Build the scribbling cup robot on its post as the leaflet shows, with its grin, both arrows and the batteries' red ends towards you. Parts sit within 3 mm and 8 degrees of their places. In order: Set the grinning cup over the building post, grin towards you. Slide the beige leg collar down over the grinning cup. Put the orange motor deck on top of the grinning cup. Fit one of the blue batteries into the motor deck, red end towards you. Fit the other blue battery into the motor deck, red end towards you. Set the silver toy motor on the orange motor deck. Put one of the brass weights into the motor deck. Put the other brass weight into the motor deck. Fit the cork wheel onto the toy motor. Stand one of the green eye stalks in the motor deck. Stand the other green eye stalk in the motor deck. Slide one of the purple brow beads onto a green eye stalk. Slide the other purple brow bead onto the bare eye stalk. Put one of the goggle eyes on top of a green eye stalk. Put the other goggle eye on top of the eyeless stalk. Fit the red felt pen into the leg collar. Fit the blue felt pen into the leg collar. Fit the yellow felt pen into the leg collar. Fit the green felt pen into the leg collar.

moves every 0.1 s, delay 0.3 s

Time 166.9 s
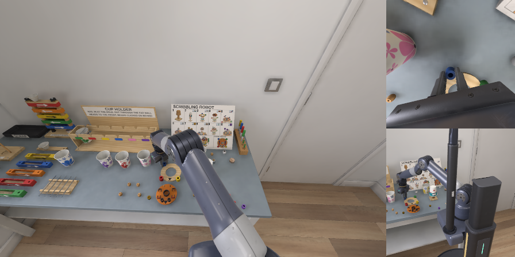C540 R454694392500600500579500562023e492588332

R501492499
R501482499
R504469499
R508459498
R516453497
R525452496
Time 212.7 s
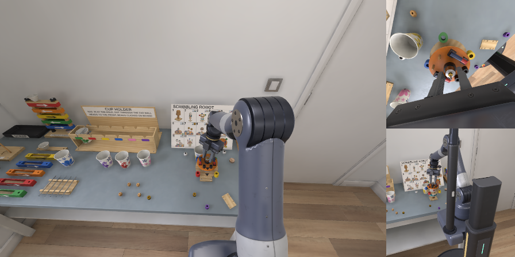C540 R516654373486598485573500432032e532548312

R492495484503492498500
R486508474504486497500
R481518467505482496500
R479524462507480496500
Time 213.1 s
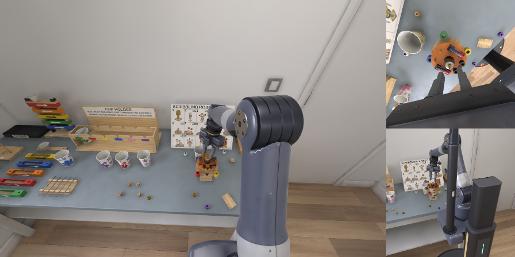C540 R515647371488598485576500435032e531544307

R479526462507480497500
R481526466506482498500
R484528473505485499500
R488538480504489499500
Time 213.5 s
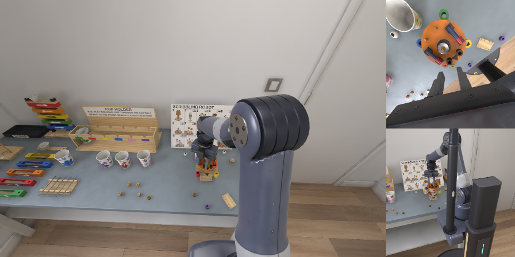C540 R505657355498600493592500461032e526541299

R493546488503494500500
R497546494501497500500
R499541497
R500530499
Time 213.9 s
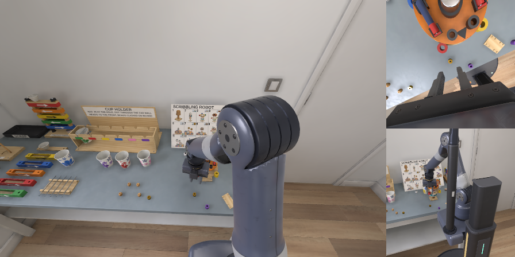C540 R500673346500600499597500477032e519544303

R501518500
R501507500
hold
hold
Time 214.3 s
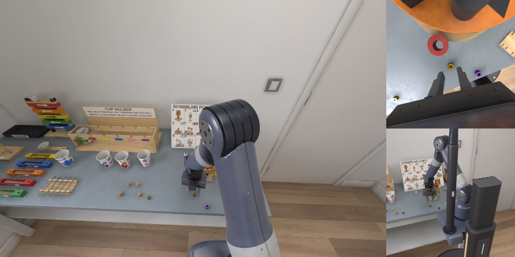C540 R500686345501600499598499478032e514551313

R501505499501499501500
R501511499
R501515500
R501515500
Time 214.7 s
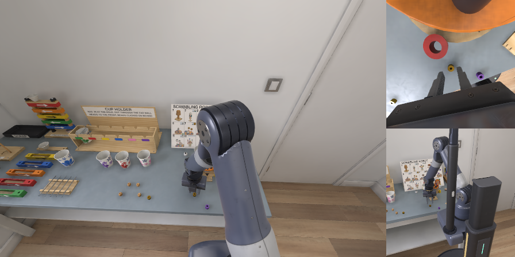C540 R500688345500600500598500479032e514552314

R501511500
R501507500
R501503499
hold
